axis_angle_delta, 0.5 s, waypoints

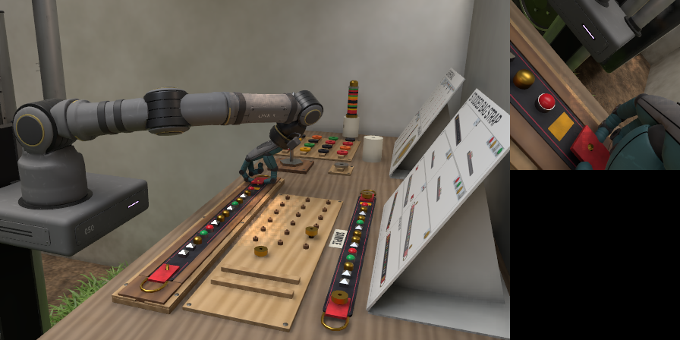R 442 250 794, 1 2 -100, -100 -6 -1, 13, tips 15 21 91, 15 56 92, 6 38 53. Base. Camera 778 -741 1140, -32 91 -28, 94 33 1

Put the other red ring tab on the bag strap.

position: 0.0 0.0 0.0; gripper: 1.8; thumb: -0.1 -0.3 0.0; index: 0.0 0.3 0.0; middle: 0.0 -0.1 0.1
base: 0.1 0.1 0.0
